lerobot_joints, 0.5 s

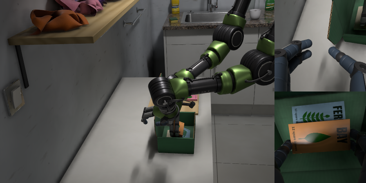R joints -31 24 49 -28 -102 -42, 503 -27 66, 3 -1 -100, 25 97 0, 104, tips 0 -61 145, 12 60 147, -12 60 146. L joints 8 22 69 28 -110 -27, 619 148 200, 37 -65 -66, -87 2 -50, 31, tips 0 25 145, 12 -24 147, -12 -24 147. Torso joints 767. Base. Camera 719 1266 822, -4 -91 -40, -99 8 -8
{"right_j1.pos": -31.5, "right_j2.pos": 24.2, "right_j3.pos": 49.3, "right_j4.pos": -28.4, "right_j5.pos": -102.3, "right_j6.pos": -42.0, "right_grip.pos": 82, "right_thumb_x.pos": 0.0, "right_thumb_y.pos": -60.7, "right_thumb_z.pos": 145.3, "right_index_x.pos": 11.5, "right_index_y.pos": 60.2, "right_index_z.pos": 146.6, "right_middle_x.pos": -11.5, "right_middle_y.pos": 60.1, "right_middle_z.pos": 146.5, "left_j1.pos": 7.8, "left_j2.pos": 22.2, "left_j3.pos": 68.8, "left_j4.pos": 28.4, "left_j5.pos": -110.5, "left_j6.pos": -27.4, "left_grip.pos": 25, "left_thumb_x.pos": 0.0, "left_thumb_y.pos": 24.7, "left_thumb_z.pos": 145.3, "left_index_x.pos": 11.5, "left_index_y.pos": -23.6, "left_index_z.pos": 146.6, "left_middle_x.pos": -11.5, "left_middle_y.pos": -23.6, "left_middle_z.pos": 146.6, "t1.pos": 767.5, "forward.pos": 0.0, "left.pos": 0.0, "turn_left.pos": 0.0}

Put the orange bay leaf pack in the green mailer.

{"right_j1.pos": -30.6, "right_j2.pos": 26.9, "right_j3.pos": 43.8, "right_j4.pos": -27.4, "right_j5.pos": -100.5, "right_j6.pos": -42.5, "right_grip.pos": 71, "right_thumb_x.pos": 0.0, "right_thumb_y.pos": -50.3, "right_thumb_z.pos": 146.6, "right_index_x.pos": 11.5, "right_index_y.pos": 51.2, "right_index_z.pos": 147.8, "right_middle_x.pos": -11.5, "right_middle_y.pos": 50.5, "right_middle_z.pos": 147.6, "left_j1.pos": 7.8, "left_j2.pos": 22.3, "left_j3.pos": 68.7, "left_j4.pos": 28.4, "left_j5.pos": -110.4, "left_j6.pos": -27.4, "left_grip.pos": 25, "left_thumb_x.pos": 0.0, "left_thumb_y.pos": 24.8, "left_thumb_z.pos": 145.5, "left_index_x.pos": 11.5, "left_index_y.pos": -23.9, "left_index_z.pos": 146.7, "left_middle_x.pos": -11.5, "left_middle_y.pos": -23.9, "left_middle_z.pos": 146.7, "t1.pos": 767.5, "forward.pos": 0.0, "left.pos": 0.0, "turn_left.pos": 0.0}
